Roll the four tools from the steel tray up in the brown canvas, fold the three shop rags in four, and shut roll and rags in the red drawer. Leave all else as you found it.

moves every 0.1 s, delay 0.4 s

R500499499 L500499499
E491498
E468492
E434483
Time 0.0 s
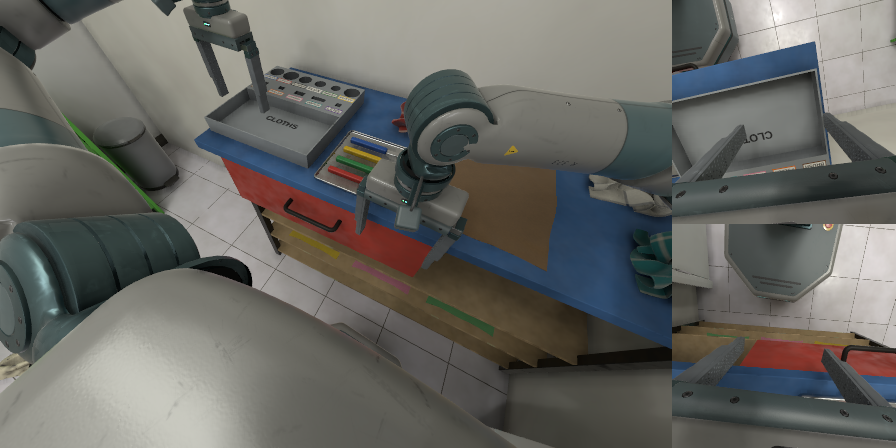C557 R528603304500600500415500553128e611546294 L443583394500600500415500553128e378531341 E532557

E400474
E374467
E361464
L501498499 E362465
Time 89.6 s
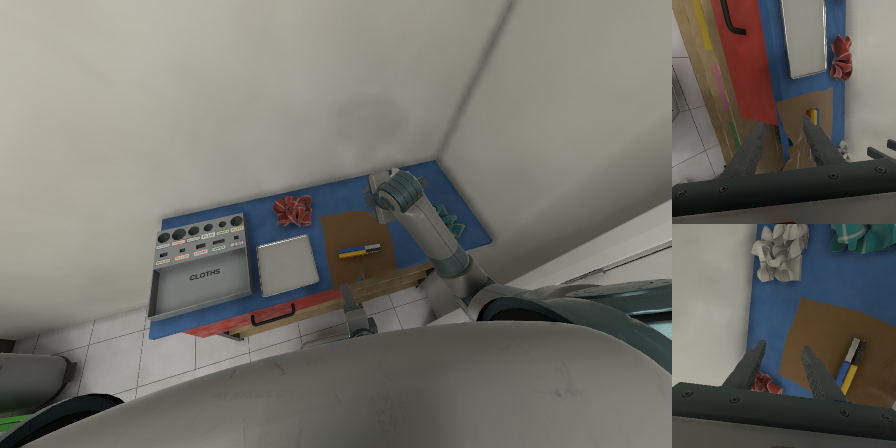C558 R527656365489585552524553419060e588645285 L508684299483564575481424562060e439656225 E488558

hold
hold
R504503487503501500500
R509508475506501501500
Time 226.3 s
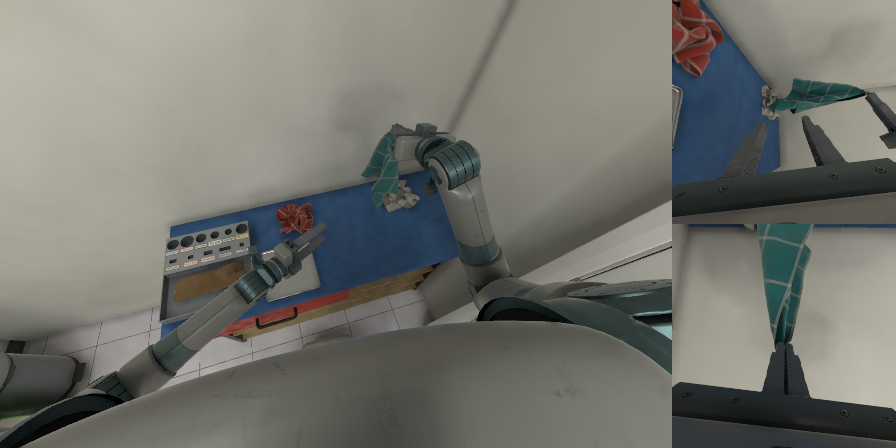C558 R542605392480538590402492482002e595641289 L491665345566517573512402513059e390643233 E488558

L513497516484501492500e497493536
L515497518482501491497e498492540
L516497518481502491500e499490542
L516496518480502491500e498487544
L516496517480502491500e498485545
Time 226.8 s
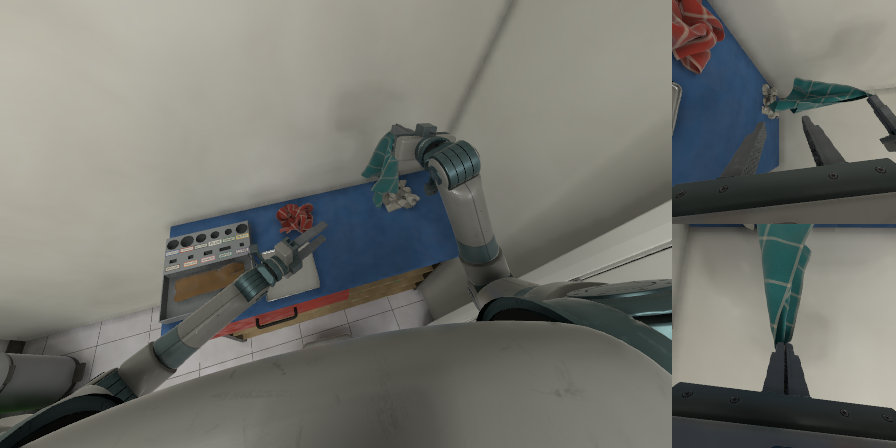C558 R542605392480538590402492482002e595641289 L492665346567519572510402517059e389642236 E488558

L516496517480502491500
L516496517480502491500
L516496517480502491497
L516496517481501491500
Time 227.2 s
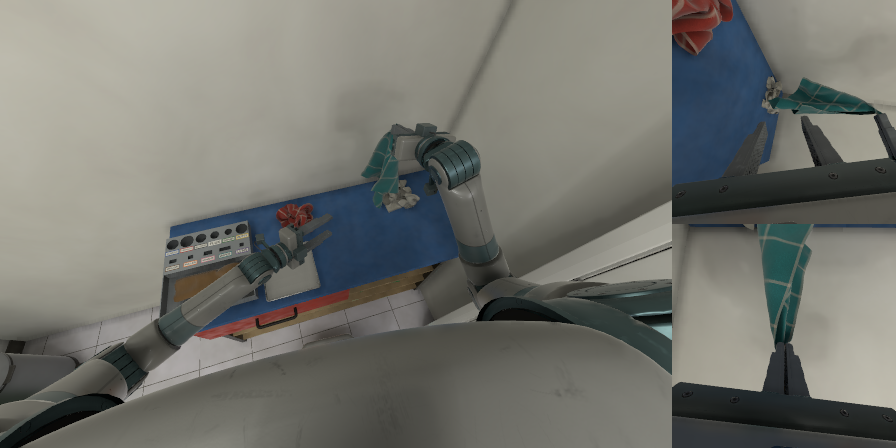C558 R542605392480538590402492482002e595641289 L497665352570526566501407536056e389639247 E488558

L516496517481501491500
L516496517481502491500
L516495517480502490500
L516495518480502490500
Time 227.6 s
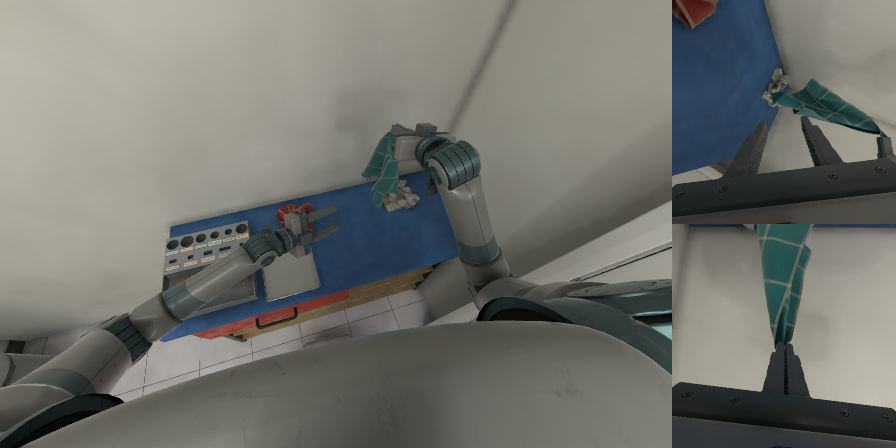C558 R542605392480538590402492482002e595641289 L502664357575532558493417555053e388634261 E488558

L515495518480501491497e504462551
L514495518481501491500e509467545
L514495518481501492496e516481533
L515494517481501491500e522494522
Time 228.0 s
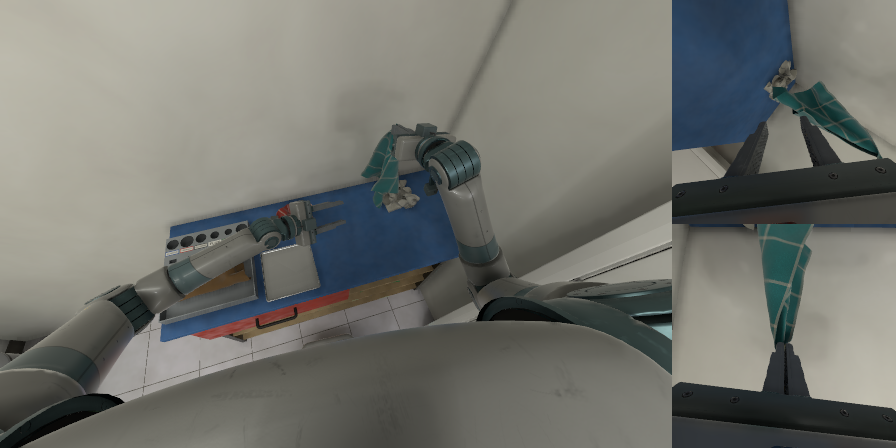C558 R542605392480538590402492482002e595641289 L507663363579536550486431571053e389627275 E488558

L516493516480502491500e527504515
L517493516480502490500e530508512
L517493516480502490500
L517493516481501490497
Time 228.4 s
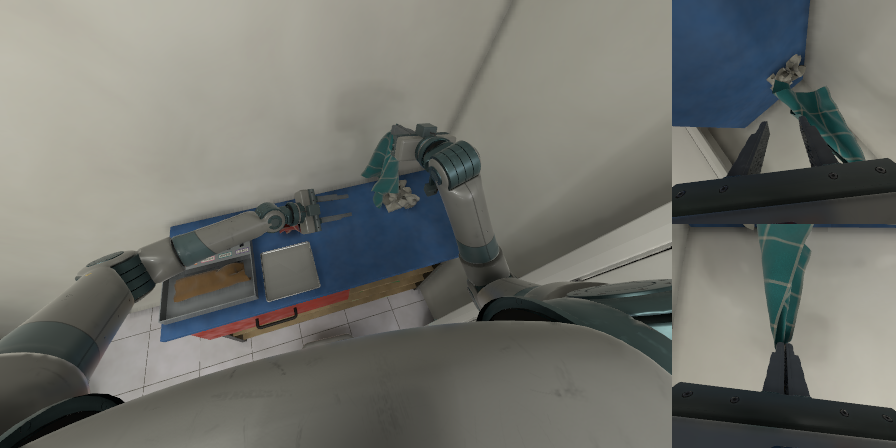C558 R542605391480538590402492482002e595641288 L512662368583537541481449584049e391617289 E488558

L516493516481501490500
L516493516481501490500
L515493516481501491500
L511494511486501493500
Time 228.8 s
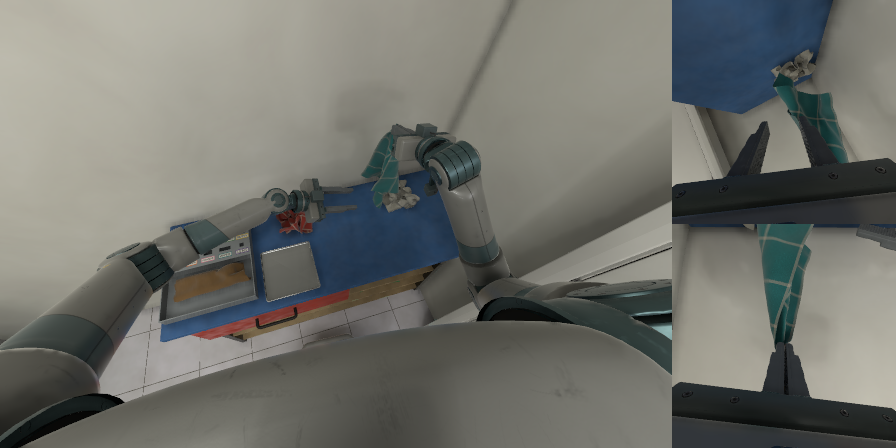C558 R542605391480538590402492482002e595641288 L517660374588536532479470593049e399618293 E488558

hold
hold
hold
L499498499
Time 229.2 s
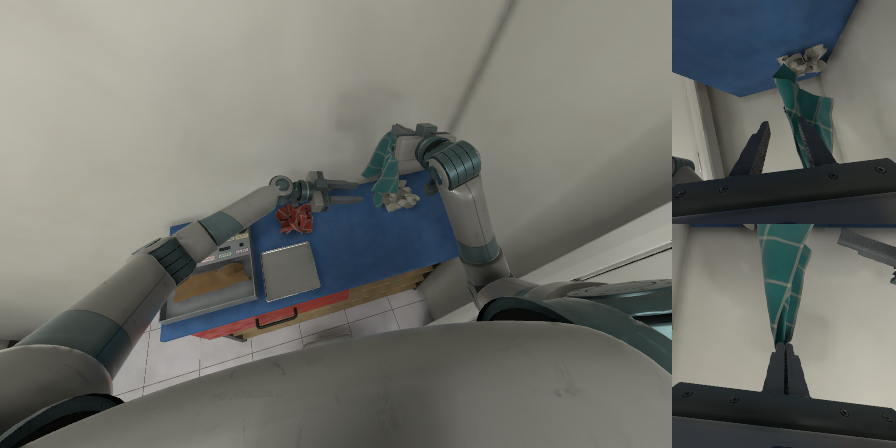C558 R542605391480538590402492482002e595641288 L522659379592533523478492597046e409620297 E488558

hold
hold
L500499499
L504500499500500500493
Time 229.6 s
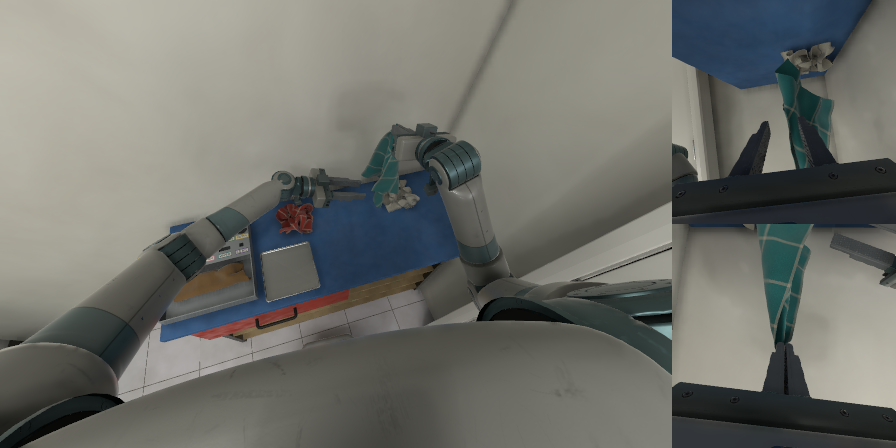C558 R542605391480538590402491482002e595641288 L523658381593531520479500598046e413619299 E488558

L510503499
L517505499500500500495
L522507499
L523506499
L520506500e520500505
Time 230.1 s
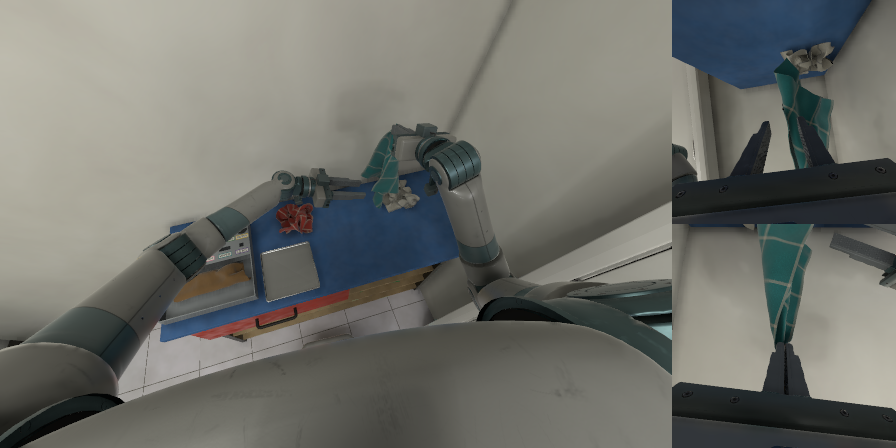C558 R542605391480538590402491482002e595641288 L524658381593531520479500598039e413619299 E488558

L518504501
L516504502
L516504502
L516504502
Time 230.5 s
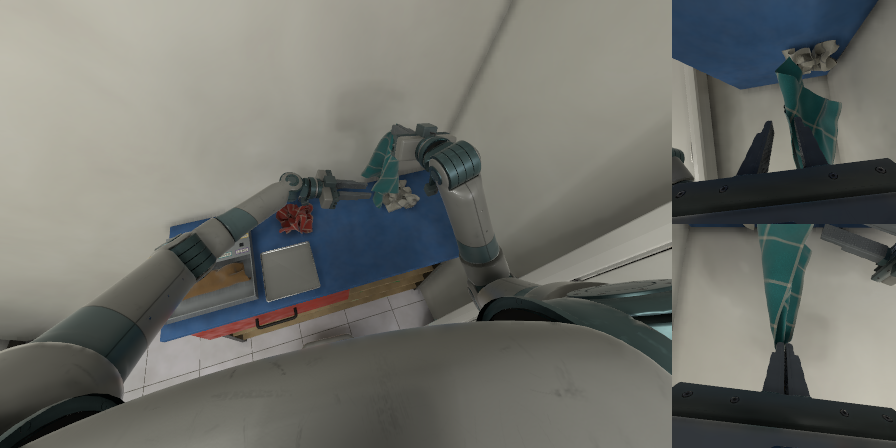C558 R542605391480538590402492482002e595641288 L529660381593531520479500598034e419620300 E488558

L513503502501500500488
hold
L503500502501500500477
L500499502
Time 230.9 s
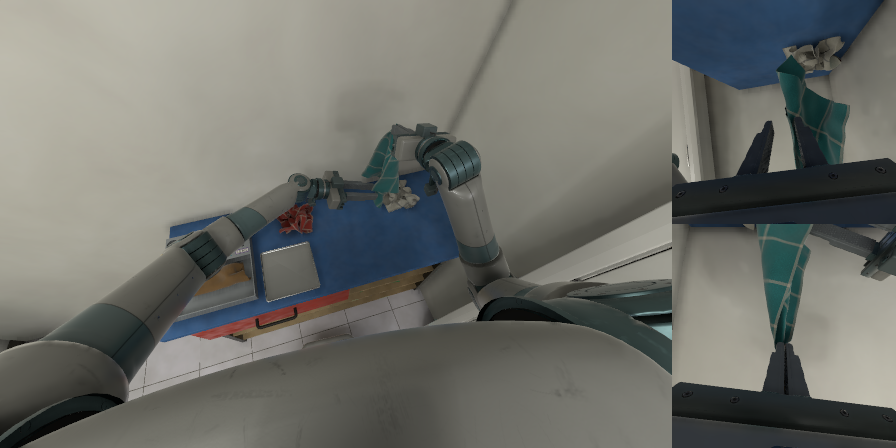C558 R542605391480538590402492482002e595641288 L535662382593531520479500598034e424620301 E488558

L499499502500499500489
L499498502
hold
L499498500500500500500
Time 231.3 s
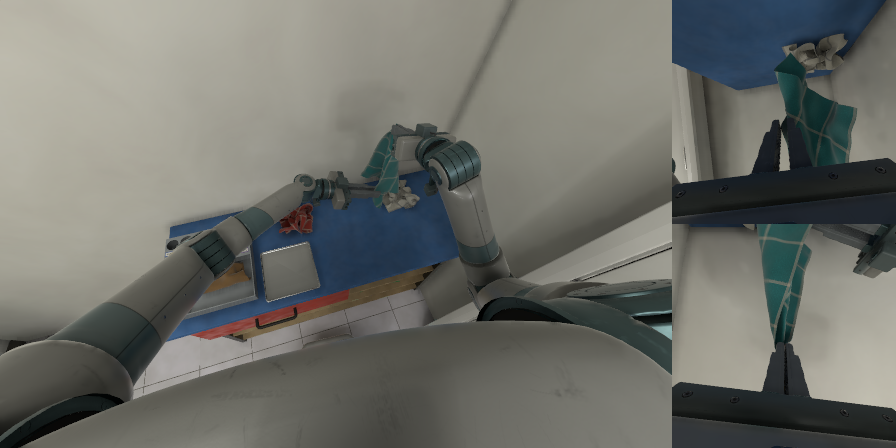C558 R542605391480538590402491482002e595641288 L538663383593531520479500598012e428621302 E488558

hold
hold
L499499499
hold
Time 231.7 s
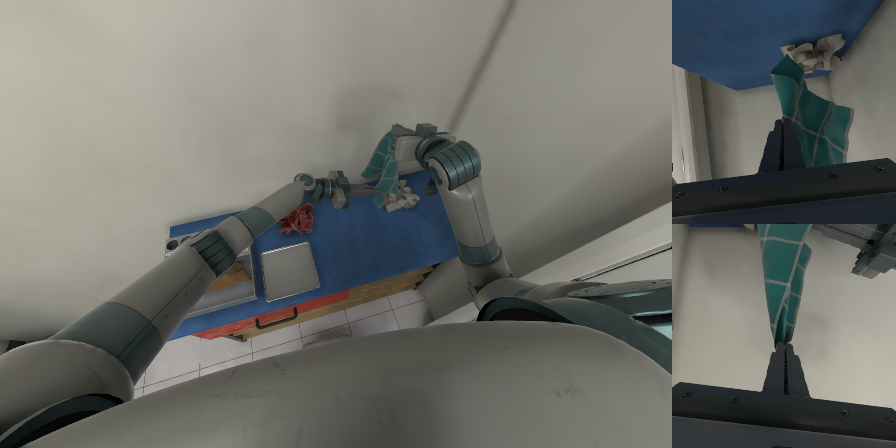C558 R542605391480538590402491482002e595641288 L538663384593531521478500598002e429621302 E488558

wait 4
L498498498
hold
hold
L498498499
hold
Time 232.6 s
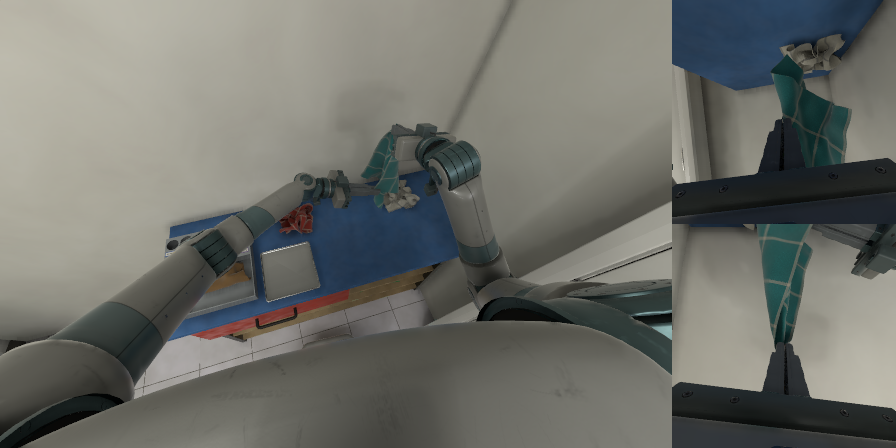C558 R542605391480538590402491482002e595641288 L538663384593531521478500598002e429620302 E488558

hold
hold
R499499498499503504500 L490494497503497504500
R499500497497505509500 L481488494506493508500
R499500496495507513500 L473483492509490511500e440472508
